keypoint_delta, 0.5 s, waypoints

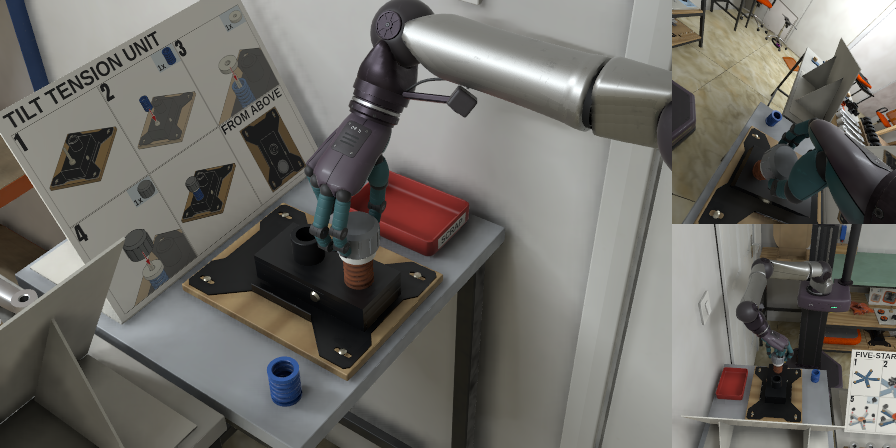R -16 686 810, 0 100 0, -67 0 -75, 46, tips 15 16 124, 24 77 125, 6 77 125, -10 43 56, -22 41 51. Camera 819, -4 64 77, 100 6 0

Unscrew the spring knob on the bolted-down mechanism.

R500500502536500462463500538t501492500i500507500m500508500r500499504l500499502
